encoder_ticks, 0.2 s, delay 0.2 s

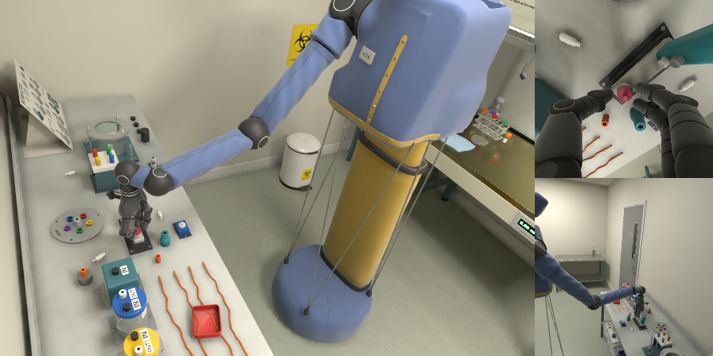R joints 39 0 -17 57 55 -102 101, 928 -199 80, -5 -3 -100, -79 -61 5, 33, tips 0 -29 177, 15 27 178, -15 27 178. Torso joints 927. Base. Camera 1231 767 1137, -52 -58 -62, -81 57 14
2489,2051,1855,2693,2668,890,3202,33,0,-29,177,15,27,178,-15,27,178,927,0,0,2048

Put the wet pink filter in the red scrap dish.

2488,2049,1858,2691,2668,896,3201,34,0,-29,177,15,28,178,-15,27,178,927,0,0,2048
